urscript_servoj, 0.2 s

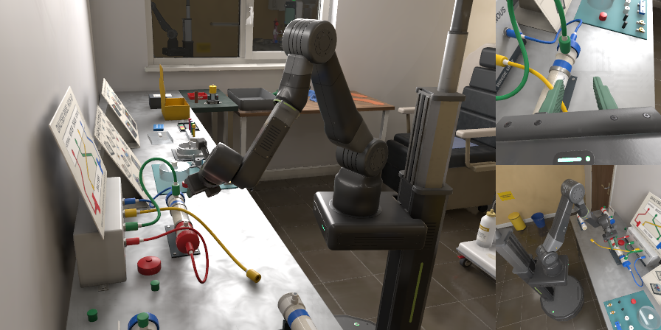R joints -35 44 97 -55 66 -54, 556 97 155, 30 -70 -65, -85 -51 15, 44. Torso joints 506. Base. Camera 488 1223 663, -6 -93 -36, -100 5 3
servoj([-0.6078, 0.7749, 1.6857, -0.9600, 1.1472, -0.9418])
rq_move(152)
set_torso([0.506])
set_base([0.000, 0.000, 0.0000])

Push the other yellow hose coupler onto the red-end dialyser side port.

servoj([-0.6265, 0.7851, 1.5536, -0.6510, 1.2391, -1.1514])
set_base([0.000, 0.000, 0.0001])
